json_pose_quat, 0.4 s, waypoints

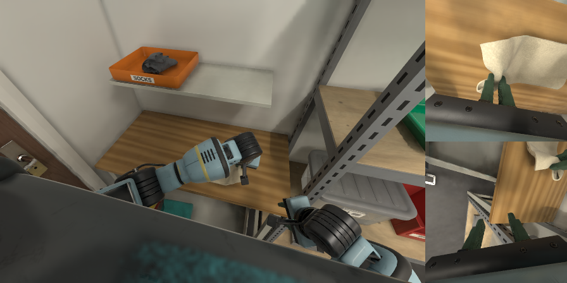R 330 -146 903, 44 13 -89, 79 42 45, 48. L 501 17 874, 36 4 -93, 1 100 5, 10. Base. Head 15 47. Camera 85 21 1443, 66 18 -73, 26 -97 0
{"right": {"position": [0.330, -0.146, 0.903], "rotation": [0.157, 0.509, 0.828, 0.175], "gripper": 0.048}, "left": {"position": [0.501, 0.017, 0.874], "rotation": [0.182, 0.011, 0.983, 0.024], "gripper": 0.010}, "base": [0.000, 0.000, 0.000], "head": [0.261, 0.822]}

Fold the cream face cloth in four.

{"left": {"position": [0.501, 0.033, 0.889], "rotation": [0.188, 0.006, 0.982, 0.002], "gripper": 0.008}}
